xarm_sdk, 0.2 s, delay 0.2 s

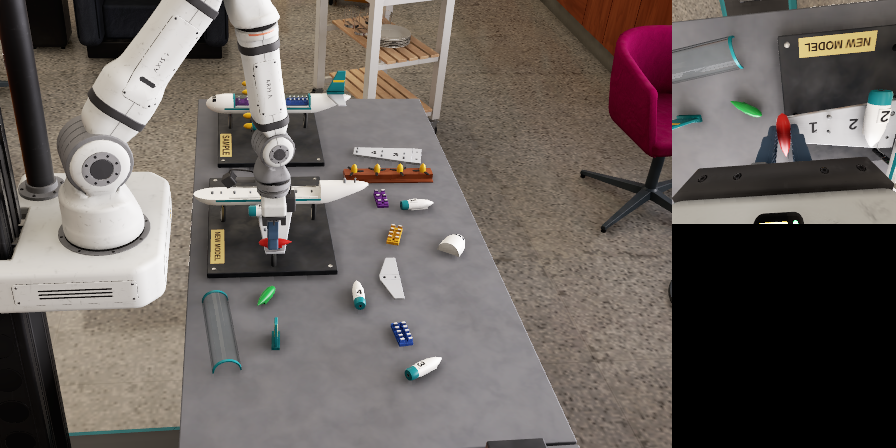R 376 101 98, 0 1 -100, 1 100 1, 18. Base. Camera 288 -1293 1073, 13 82 -55, 99 -12 5
arm.set_servo_cartesian([376.0, 100.8, 97.9, 179.6, 0.2, 179.6])
arm.set_gripper_position(136)
base.move(0.0, 0.0, 0.0)

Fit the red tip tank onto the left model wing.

arm.set_servo_cartesian([376.2, 100.8, 82.4, 179.7, 0.1, 179.6])
arm.set_gripper_position(0)
